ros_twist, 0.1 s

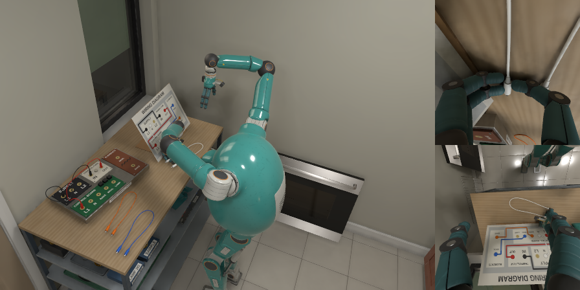R 319 -355 329, 0 0 -100, 0 100 0, 126, tips 0 -75 146, 12 74 147, -12 74 147. L 455 -123 1, 16 20 -97, -93 36 -8, 9, tips 0 14 129, 12 -13 129, -12 -11 131. Base. Camera -281 1179 1386, 25 -72 -64, -92 -38 7

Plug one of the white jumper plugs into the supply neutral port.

right_twist: {linear: {x: 0.000, y: 0.000, z: 0.000}, angular: {x: 0.00, y: 0.00, z: 0.00}}
right_gripper: {position: 0.126}
right_thumb: {thumb_x: 0.000, thumb_y: 0.000, thumb_z: 0.000}
right_index: {index_x: 0.000, index_y: 0.000, index_z: 0.000}
right_middle: {middle_x: 0.000, middle_y: 0.000, middle_z: 0.000}
left_twist: {linear: {x: 0.000, y: 0.000, z: 0.000}, angular: {x: 0.00, y: 0.00, z: 0.00}}
left_gripper: {position: 0.008}
left_thumb: {thumb_x: 0.000, thumb_y: 0.019, thumb_z: 0.009}
left_index: {index_x: 0.000, index_y: 0.000, index_z: 0.000}
left_middle: {middle_x: 0.000, middle_y: -0.025, middle_z: 0.002}
cmd_vel: {linear: {x: 0.000, y: 0.000}, angular: {z: 0.00}}
